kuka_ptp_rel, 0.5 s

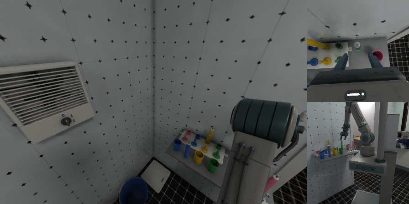R joints 11 24 -34 113 50 24 -52, 508 -332 175, 43 -24 -87, -48 -88 0, 63. Torso joints 516. Base. Camera 13 164 734, 86 13 -48, 15 -99 0

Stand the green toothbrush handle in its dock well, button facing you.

PTP_REL {A1 7.55, A2 9.70, A3 9.65, A4 -4.75, A5 9.39, A6 -6.22, A7 -6.31}
